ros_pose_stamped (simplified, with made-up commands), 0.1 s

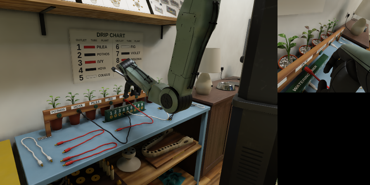R 550 -241 927, 30 0 -95, 0 -100 0, 10, tips 23 36 129, 23 77 131, 8 52 88, -14 48 79. Base. Camera -109 573 1263, 56 -78 -28, -81 -59 1
pose: {position: {x: 0.5501, y: -0.2408, z: 0.9274}, orientation: {x: 0.988, y: -0.002, z: 0.152, w: 0.001}}
gripper: {position: 0.0101}
thumb: {thumb_x: 0.0226, thumb_y: 0.0356, thumb_z: 0.1290}
index: {index_x: 0.0233, index_y: 0.0773, index_z: 0.1308}
middle: {middle_x: 0.0079, middle_y: 0.0523, middle_z: 0.0885}
ring: {ring_x: -0.0135, ring_y: 0.0484, ring_z: 0.0785}
base: {forward: 0.0000, left: 0.0000, turn_left: 0.000}

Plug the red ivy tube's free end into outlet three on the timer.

pose: {position: {x: 0.5294, y: -0.2253, z: 0.9300}, orientation: {x: 0.985, y: 0.076, z: 0.158, w: -0.013}}
gripper: {position: 0.0099}
thumb: {thumb_x: 0.0225, thumb_y: 0.0350, thumb_z: 0.1290}
index: {index_x: 0.0236, index_y: 0.0777, index_z: 0.1309}
middle: {middle_x: 0.0079, middle_y: 0.0523, middle_z: 0.0888}
ring: {ring_x: -0.0135, ring_y: 0.0485, ring_z: 0.0800}
base: {forward: 0.0003, left: 0.0000, turn_left: 0.000}
